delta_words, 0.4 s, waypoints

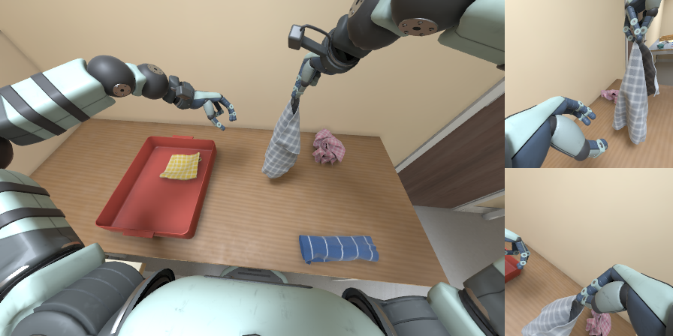R 103 223 367, -28 96 4, 12 -1 99, 0, tips 10 37 104, 18 35 103, 5 44 105, -8 37 47. L -74 329 394, 51 81 -29, -53 3 -85, 34, tips 12 -16 104, 20 -63 106, 5 -63 105, -8 -34 55. Base. Head 5 55. Camera 639, 0 82 57, 100 0 0

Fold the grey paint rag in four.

R right 7 down 2 away 10 cw 11 tipleft 1t505519491i499495497m499491495r500500500 L right 20 up 3 near 10 tipnear 3 ccw 9 tipright 4 open 1t500500500i501500500m500499501r500500500 B500500500 E497500
